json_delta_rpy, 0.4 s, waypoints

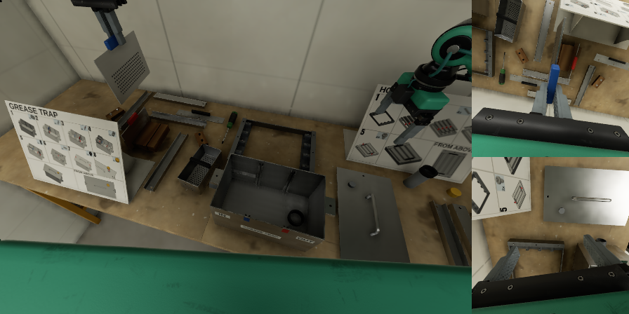R 532 -404 281, 0 -1 -100, -100 -1 0, 110. L 664 350 430, 0 0 -100, 15 99 0, 12. Base. Head 3 53. Camera 130 3 642, 59 3 -80, 5 -100 0

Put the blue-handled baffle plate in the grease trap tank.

{"right": {"position": {"x": 0.0, "y": 0.0, "z": -0.2}}, "left": {"position": {"x": -85.7, "y": -123.4, "z": -28.8}, "rotation": {"roll": 0.2, "pitch": 0.4, "yaw": 2.8}, "grip": 0.00}}
